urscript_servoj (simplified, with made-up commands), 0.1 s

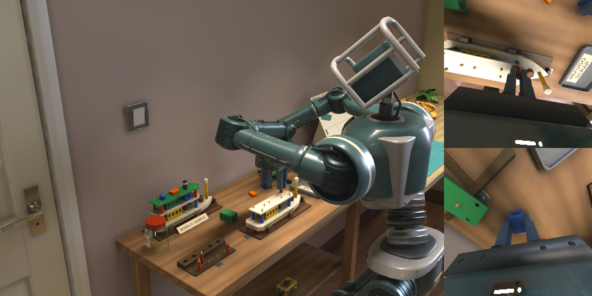R joints 97 20 -121 76 -76 65 -15, 534 -116 21, 0 0 -100, -92 40 0, 26. L joints 102 16 -105 108 97 -76 90, 374 6 104, 2 1 -100, 0 -100 -1, 9. Torso joints 350. Base. Camera -479 1213 817, 64 -68 -36, -73 -68 -2
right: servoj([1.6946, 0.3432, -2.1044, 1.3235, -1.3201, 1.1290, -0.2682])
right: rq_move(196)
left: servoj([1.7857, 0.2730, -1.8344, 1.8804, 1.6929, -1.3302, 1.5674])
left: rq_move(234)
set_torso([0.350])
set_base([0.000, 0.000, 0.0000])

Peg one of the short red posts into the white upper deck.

right: servoj([1.6928, 0.3424, -2.1047, 1.3206, -1.3197, 1.1287, -0.2701])
right: rq_move(254)
left: servoj([1.7800, 0.2752, -1.8365, 1.8870, 1.6934, -1.3242, 1.5703])
left: rq_move(255)
